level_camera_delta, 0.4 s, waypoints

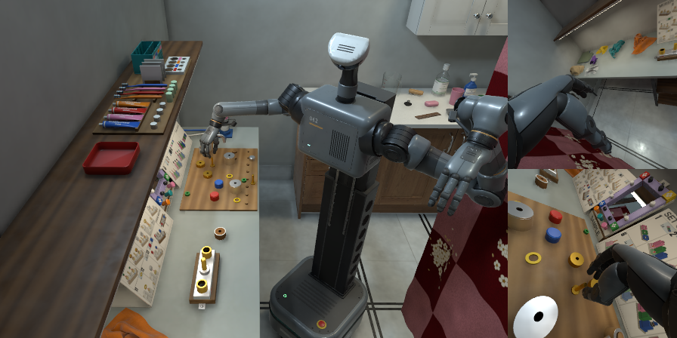R -214 1069 1572, 0 100 -1, -64 0 -77, 26, tips 17 25 123, 25 68 124, 6 68 125, -13 40 67. L 485 613 725, 0 100 0, 69 0 72, 96, tips 17 13 122, 29 -106 123, 6 -107 125, -18 -107 121. Base. Camera 1158, 0 60 80, 100 0 0

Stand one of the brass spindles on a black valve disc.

R501512501t500500500i500500500m500500500r500500500 L500500500 B500500500
